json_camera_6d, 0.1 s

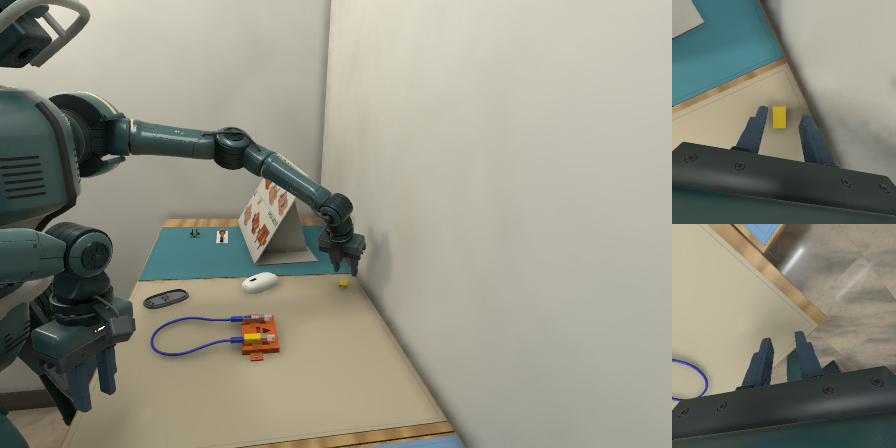R -328 230 589, -6 95 31, -39 26 -88, 28. L 26 119 1149, 12 73 67, 91 19 -37, 40. Base. Camera 508, 7 -95 -30
{"right": {"position": [-0.328, 0.230, 0.589], "rotation": [0.920, 0.172, -0.352, -0.387, 0.260, -0.885], "gripper": 0.028}, "left": {"position": [0.026, 0.119, 1.149], "rotation": [0.400, -0.654, 0.642, 0.909, 0.193, -0.370], "gripper": 0.040}, "base": [0.000, 0.000, 0.000]}

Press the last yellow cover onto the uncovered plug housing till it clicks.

{"right": {"position": [-0.328, 0.230, 0.589], "rotation": [0.920, 0.172, -0.352, -0.387, 0.260, -0.885], "gripper": 0.028}, "left": {"position": [0.023, 0.134, 1.153], "rotation": [0.401, -0.654, 0.642, 0.909, 0.194, -0.370], "gripper": 0.040}, "base": [0.000, 0.000, 0.000]}
